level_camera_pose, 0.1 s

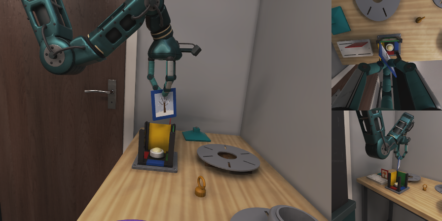R -3 49 567, 4 100 4, -62 5 -78, 0, tips 0 -6 151, 9 5 152, -6 3 152. Base. Camera 275, 1 19 98, 100 -7 0
R499512392504600504438505422000t500500500i500500500m500500500 B500500500

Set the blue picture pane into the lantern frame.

R498514383494600502417496445019t500519488i473484479m524486480
